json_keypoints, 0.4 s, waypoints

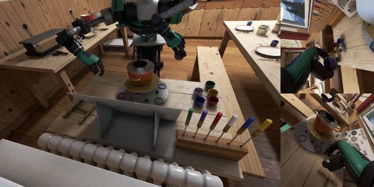R 575 -264 888, -1 -1 -100, 17 99 -1, 22, tips 15 28 124, 23 65 126, 6 65 125, -10 41 66, -22 39 59. L 444 198 926, -25 53 -81, -90 -43 0, 49, tips 15 -14 125, 24 -78 126, 6 -78 125, -10 -43 57, -22 -41 52. Base. Camera 1156 61 1261, -73 -12 -67, -9 99 -7
{"right": {"points": [575.5, -262.8, 1007.8, 571.1, -284.5, 888.0, 578.3, -243.3, 887.6], "thumb": [14.8, 28.2, 124.2], "index": [23.2, 65.2, 125.7], "middle": [6.3, 65.0, 124.8], "ring": [-9.9, 40.7, 65.5], "little": [-21.6, 39.0, 59.0]}, "left": {"points": [474.4, 134.0, 1023.0, 413.2, 183.4, 926.1, 475.3, 212.8, 926.3], "thumb": [14.9, -14.3, 124.5], "index": [23.8, -78.2, 125.6], "middle": [6.3, -77.7, 125.2], "ring": [-10.2, -42.6, 57.0], "little": [-21.8, -41.4, 52.0]}, "base": [0.0, 0.0, 0.000]}

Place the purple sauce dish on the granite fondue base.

{"right": {"points": [575.5, -262.5, 1007.2, 571.1, -284.2, 887.4, 578.3, -243.0, 887.0], "thumb": [14.7, 28.8, 124.6], "middle": [6.3, 65.2, 124.9], "ring": [-9.9, 40.7, 65.6], "little": [-20.8, 38.6, 59.9]}, "left": {"points": [439.2, 9.8, 1044.8, 402.7, 76.6, 948.1, 456.2, 83.8, 948.1], "thumb": [15.9, -23.1, 123.5], "index": [23.6, -71.3, 124.5], "middle": [6.3, -72.9, 124.4], "ring": [-9.8, -43.0, 55.9], "little": [-21.5, -41.3, 51.7]}, "base": [-0.1, 0.1, 0.000]}
